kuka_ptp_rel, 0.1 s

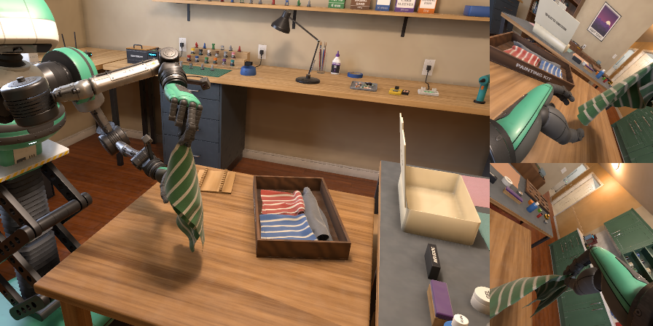R joints 107 -5 -80 51 30 -107 61, 658 -37 1102, 10 -46 -88, 85 -41 31, 0, tips 15 39 124, 24 52 126, 6 53 125, -10 43 55, -22 42 51. L joints 12 25 -26 115 -9 -34 113, 566 72 865, 56 -77 -32, -81 -59 1, 60, tips 15 -10 124, 24 -84 125, 6 -85 125, -10 -40 66, -22 -39 60. Torso joints 215. Base. Camera 1109 -728 1425, -36 84 -42, 91 41 4

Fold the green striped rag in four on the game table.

R: PTP_REL {A1 -0.01, A2 -0.03, A3 0.01, A4 -0.05, A5 -0.02, A6 0.02, A7 -0.02}
R: GRIP(0.5)
L: PTP_REL {A1 0.76, A2 0.75, A3 -0.40, A4 -0.44, A5 1.43, A6 0.41, A7 -0.20}
L: GRIP(59.2)
L: SET_thumb({thumb_x 0.0, thumb_y -1.1, thumb_z 0.1})
L: SET_index({index_x 0.5, index_y 1.4, index_z 0.0})
L: SET_middle({middle_x 0.0, middle_y 1.6, middle_z 0.0})
